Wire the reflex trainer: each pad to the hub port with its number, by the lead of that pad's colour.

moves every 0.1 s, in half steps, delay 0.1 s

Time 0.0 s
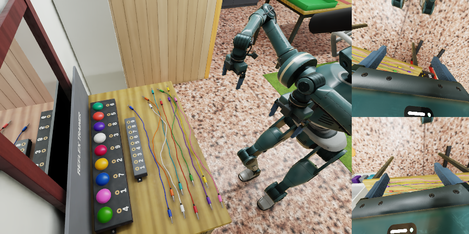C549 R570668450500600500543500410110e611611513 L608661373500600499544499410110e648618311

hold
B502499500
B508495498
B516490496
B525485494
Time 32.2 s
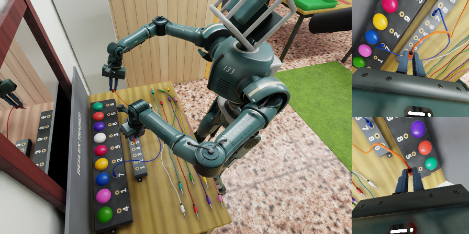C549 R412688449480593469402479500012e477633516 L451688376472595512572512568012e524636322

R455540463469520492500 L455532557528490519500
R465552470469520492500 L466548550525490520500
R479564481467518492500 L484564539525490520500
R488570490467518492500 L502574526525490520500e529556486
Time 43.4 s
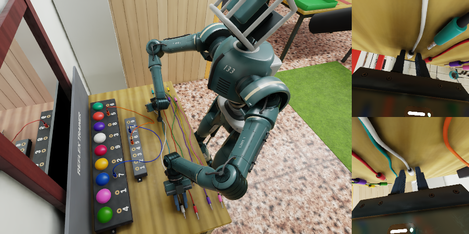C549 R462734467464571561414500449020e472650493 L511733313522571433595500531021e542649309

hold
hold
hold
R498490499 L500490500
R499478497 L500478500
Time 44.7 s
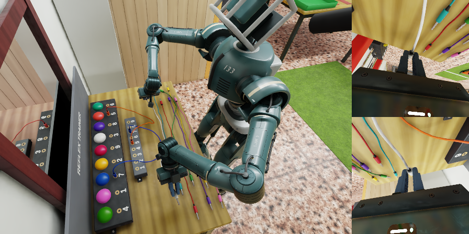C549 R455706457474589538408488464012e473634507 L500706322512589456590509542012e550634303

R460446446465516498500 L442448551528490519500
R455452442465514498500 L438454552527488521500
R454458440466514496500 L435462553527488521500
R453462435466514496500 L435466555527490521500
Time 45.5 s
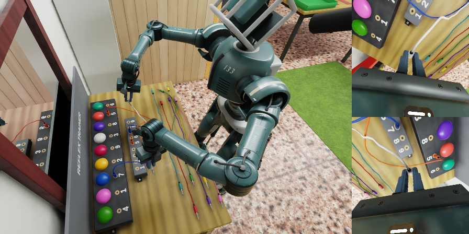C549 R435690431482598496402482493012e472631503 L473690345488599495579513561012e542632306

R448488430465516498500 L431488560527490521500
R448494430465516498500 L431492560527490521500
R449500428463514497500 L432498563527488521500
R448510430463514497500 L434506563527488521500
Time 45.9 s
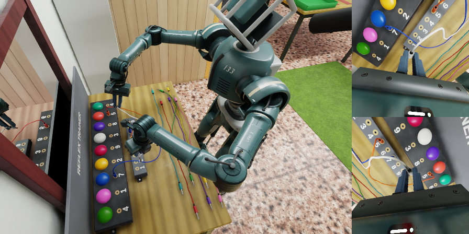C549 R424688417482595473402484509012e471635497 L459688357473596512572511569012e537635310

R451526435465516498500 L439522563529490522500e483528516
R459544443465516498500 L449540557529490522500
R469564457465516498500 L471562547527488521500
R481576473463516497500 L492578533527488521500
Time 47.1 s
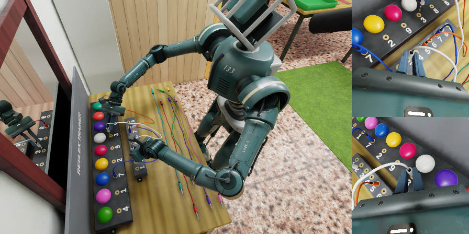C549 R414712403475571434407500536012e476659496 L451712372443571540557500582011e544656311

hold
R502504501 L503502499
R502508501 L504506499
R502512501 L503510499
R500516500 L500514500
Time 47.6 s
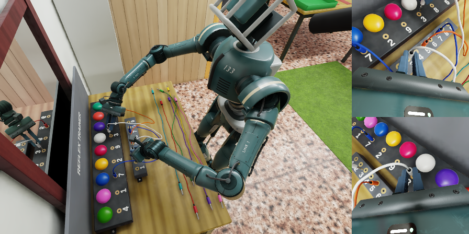C549 R414714404475571434407500535012e476660495 L452713372443571540557500582011e544657310

R500518500 L500516500
R500518500 L502516501
R500514500 L500512500
R499510502 L500510500
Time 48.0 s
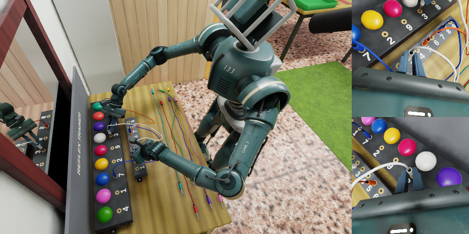C549 R414717404475571434406500535012e476662494 L452716372443571540557500582011e544658311

R500506500 L500506500500500500500
R500502500
hold
hold
R500502500 L501506498
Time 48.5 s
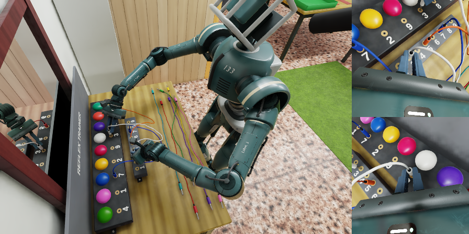C549 R414718404475571434407500536012e477662494 L452717372443571540557500582011e544659311

R500504500 L503514499
R499508502 L503522499
R499510502 L505528497
R499512502 L505536497
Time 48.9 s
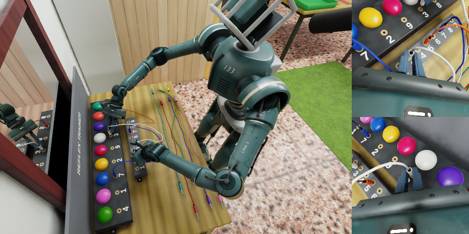C549 R414719404475571434406500535012e477663494 L452718372442570541558500582011e545660312

R499514502 L506538495
R499514502 L506540495
R499514502 L506544495
L506542495e492504506
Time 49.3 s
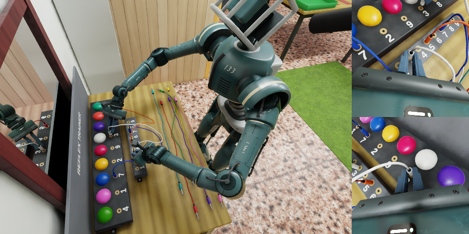C549 R414720404474570433407500536012e477663494 L452721372440569542558500582011e545662312

hold
hold
hold
R501514503 L506532495
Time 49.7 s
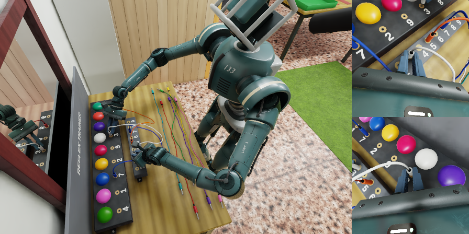C549 R414720404474570433407500536012e477664494 L452722372440569542558500582011e545661312

R501520504 L506534495
R501528504 L505530497
R501536504503500497500 L503524497
R503540505 L503518499
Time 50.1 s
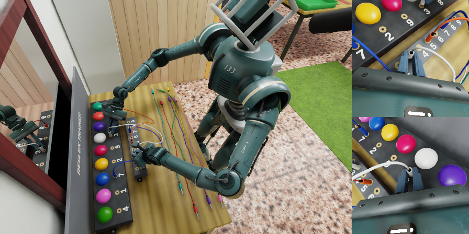C549 R414722404474569433407500536012e478665493 L452722372440569541558501582011e545661312

R503540505 L501514498
L500510500
L500508500
L500506500
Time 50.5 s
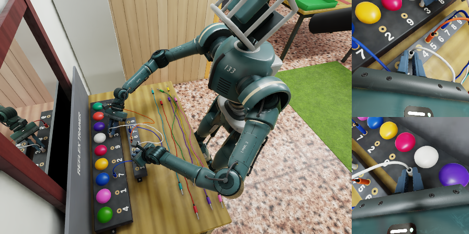C549 R414723404474569432407500536012e478666493 L452722372441570541557501582011e544661312

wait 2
R503534505 L500504500
R503536505 L500502500
R503526505 L500500500
R501516503 L500498500
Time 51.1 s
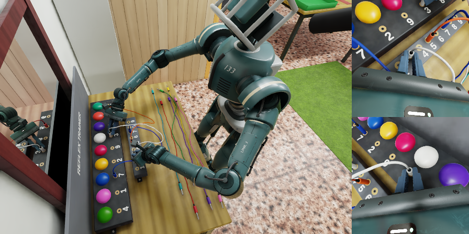C549 R414723404474569432407500536012e478666493 L452722372442571540557501582011e544661312

R502506501
R500500500
R500498500
hold
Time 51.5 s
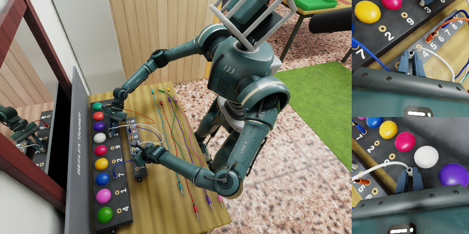C549 R414723404475570434407500536012e478665493 L452722372442571540557500582011e544660312

hold
R500498500501500498510 L500498500500500500510
R500498500500500500509
hold
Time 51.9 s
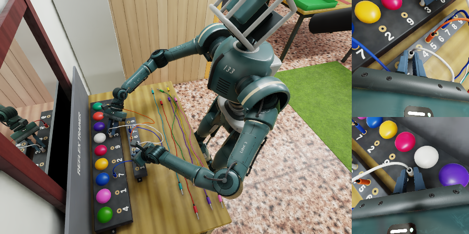C549 R414723404475570434407500536021e478665493 L452722372442571540557500582021e544660312

hold
R503498503 L503498499
R503488509 L506492495
R508472521504498499500 L511480491498500499500
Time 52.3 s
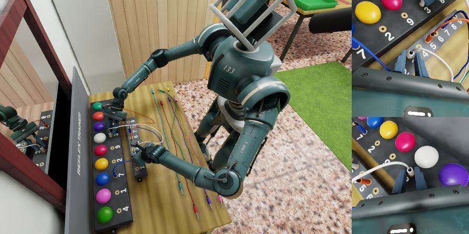C549 R415722404475571434407500536021e478665493 L452721372443571540557500582021e544660312

R515456534509496499500e491462541 L519466485493502496500
R521444548519494500500 L529454482485506489500
R527436561529490501500 L534446477478510483500
R533438571535488500500 L541446475473512479500
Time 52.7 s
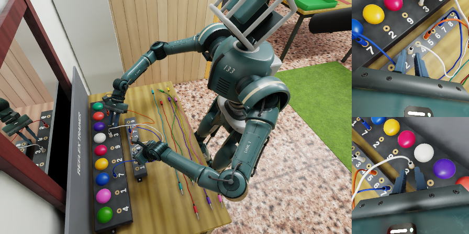C549 R419711414477578442405496531021e476654504 L458712368449579535561504579021e546653308

R536444578538488499500 L544448472469514478500
R541454584538488499504 L546452472469514478504
R543460584538486499500 L549454469469514478500
R544468587539486497500 L554460467469512478500
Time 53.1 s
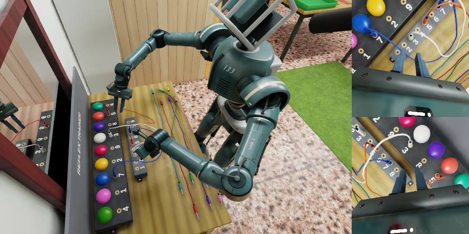C549 R427700430482591463403489521025e477643514 L467701362465591521569511572025e546643306

R546472589539486497500 L557466465469512478500
R547482592540486500500 L559476466469512478500
R547488592540486500500 L561482465469514478500
R547492592540486500500 L562490461469514478500e503474497
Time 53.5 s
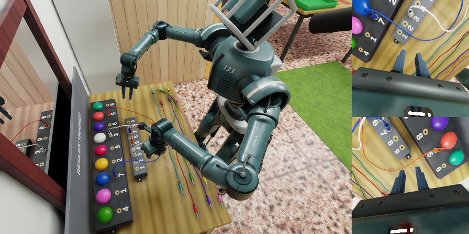C549 R437696449485598487401486508025e480636522 L480696355480598502577514562025e546637305

R547498592539488497500 L562498461469512478500e503476497
R547504592539488497500 L564508463469512478500
R547510592538486499500 L564516463469512478500
R547518592540486500500 L559524464469512478500
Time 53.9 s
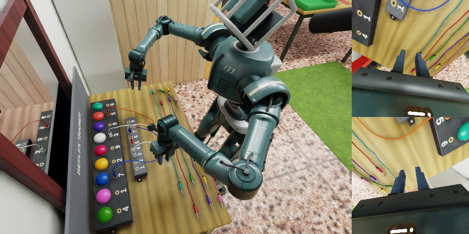C549 R445696466486599509401486497025e483634527 L491696348493598484584514553025e547633304

R546524589540488500500 L556534467469512478500
R545532585538488499500e518502522 L551544470469512478500
R542542582538488499500e515502519 L544552474469512478500
R539554577538488499500e508516507 L538560478469514478500
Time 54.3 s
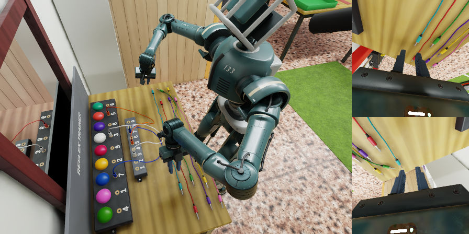C549 R456702486483591537402489483025e488634534 L504705340507591460590511541025e544636306

R534566567538488499500e501528498 L530566484469514478500
R528574553536488499500e489534482 L521566488469512478500
R518574535536488499500e474534463 L513562493471512478500
R511562518532490499500e469536451 L505548497474510482500
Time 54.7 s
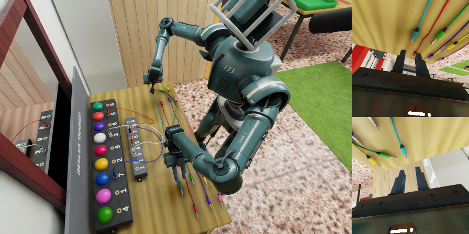C549 R462715497480580556404495473025e488639533 L508717338515580442595505532025e537641310

R506544506523492499500 L503534499481508488500
R502524501513494500500 L500518500490504493500
R500510500506498500500 L500506500497502497500
R500502500502500501500
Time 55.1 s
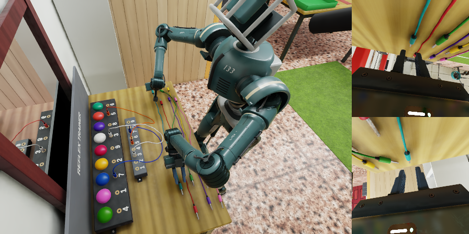C549 R463723499477571567405500468025e483645525 L509723337519571432596500527025e530647318

hold
L500500500
R498510499500502500500 L500512500
R499530497500506500500 L500530500
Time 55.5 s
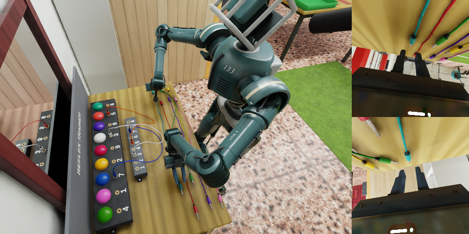C549 R463723499477571567405500468025e483645525 L509723337519571432596500527025e530647318

R501544498498508499500 L500544500498498499500
R501550498498508499500 L500548500
R501538498500506500500 L500538500
R501520498
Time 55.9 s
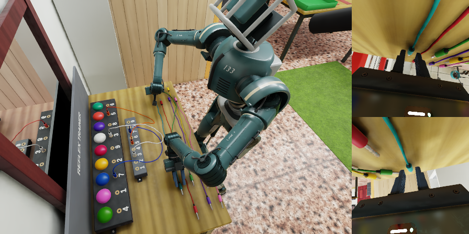C549 R463733498481571568404500473025e482650521 L509732337520570432596500528025e529653320

hold
hold
R500498500500500500475 L500500500500500500475
hold
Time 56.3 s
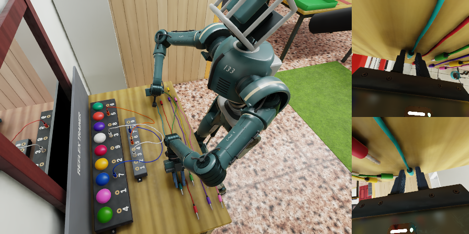C549 R463734498481571568404500473025e482651521 L509733337519570432596500528025e529653321

hold
hold
hold
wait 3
R500492500 L500490500
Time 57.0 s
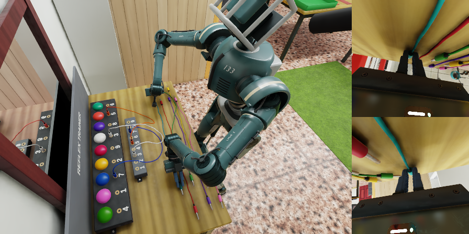C549 R463733498481571568404500474011e482650521 L509733337520570432596500528012e529653321

R500482500497500501500 L499478502502498501500
R496464499494502500500 L495460503505496506500
R492448498489504501500 L491442508508494509500
R487432494481506500500 L483428514512488514500
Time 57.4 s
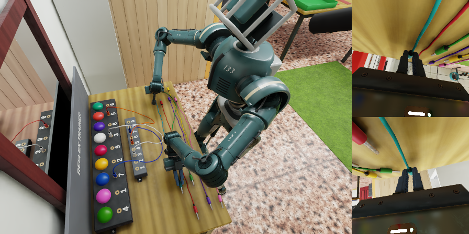C549 R462726498482574565403499475011e483646524 L508725338519573435595502530012e530648318

R482426490475508501500 L473422519517484520500e507434479
R473426485470510501500 L465424527520482523500e505436483
R466432481468510501500 L458428535521482525500e505452489
R459436477468510501500 L452438540521482525500e504466493
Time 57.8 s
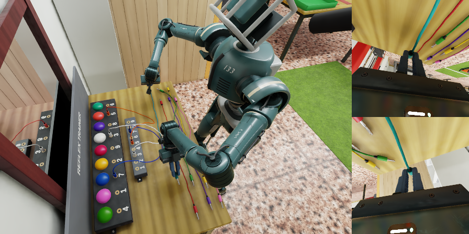C549 R457711495485585550402493482011e488638533 L501710344513584447590512542012e532637314

R453440475468510501500 L445444542521482525500e498474499
R448446471468510503500 L442450545522482524500
R445450468468510503500 L439454548522482524500
R444456466468510501500 L438460550521482525500
